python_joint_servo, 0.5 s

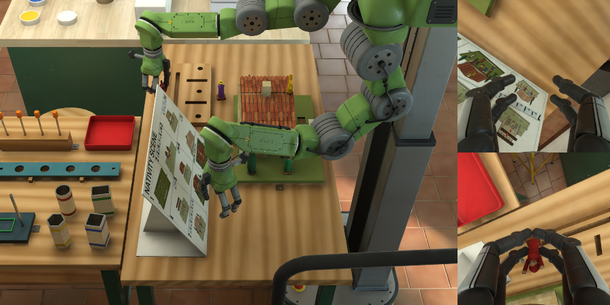R joints 2 30 40 18 146 107 -105, 641 -214 101, 0 0 -100, -36 -93 0, 0, tips 18 -9 144, 18 6 143, -18 15 146, -18 -16 146. L joints 14 -24 61 74 57 -144 -12, 431 286 124, 0 1 -100, -57 82 1, 60, tips 19 38 147, 18 -38 147, -18 -38 146, -18 37 146. Torso joints 781. Base. Camera 420 1333 1383, -1 -70 -71, -100 1 1
right.servo_j([0.031, 0.518, 0.706, 0.320, 2.549, 1.871, -1.825])
right.gripper.move(0.000)
right.move_thumb(0.018, -0.009, 0.144)
right.move_index(0.018, 0.006, 0.143)
right.move_middle(-0.018, 0.015, 0.146)
right.move_ring(-0.018, -0.016, 0.146)
left.servo_j([0.244, -0.426, 1.073, 1.289, 0.990, -2.514, -0.213])
left.gripper.move(0.060)
left.move_thumb(0.019, 0.038, 0.147)
left.move_index(0.018, -0.038, 0.147)
left.move_middle(-0.018, -0.038, 0.146)
left.move_ring(-0.018, 0.037, 0.146)
torso.move(0.781)
base.move(0.000, 0.000, 0.000)

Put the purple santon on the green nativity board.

right.move_index(0.018, 0.005, 0.143)
right.move_middle(-0.018, 0.006, 0.143)
right.move_ring(-0.018, -0.007, 0.142)
left.move_thumb(0.019, 0.039, 0.147)
left.move_middle(-0.018, -0.037, 0.146)
base.move(-0.023, -0.001, 0.000)
